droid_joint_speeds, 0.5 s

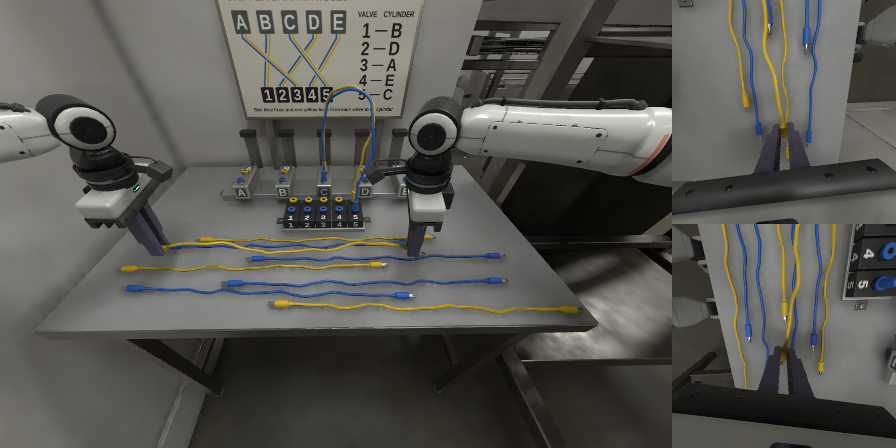R joints 103 33 -100 98 96 -91 -17, 473 -167 75, 3 -12 -99, 99 -16 5, 12. L joints 116 59 -117 96 97 -88 -51, 474 383 77, 1 11 -99, -99 -11 -2, 12. Torso joints 308. Base. Head 0 43. Camera 153 0 442, 73 0 -68, 0 -100 0

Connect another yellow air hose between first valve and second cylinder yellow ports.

[-0.05, 0.39, 0.27, 0.21, 0.08, 0.47, 0.53, 0.94, -0.11, 0.02, 0.20, -0.68, 0.61, 0.15, -0.35, 0.94, 0.001, 0.000, 0.000, 0.000, 0.00, 0.00]
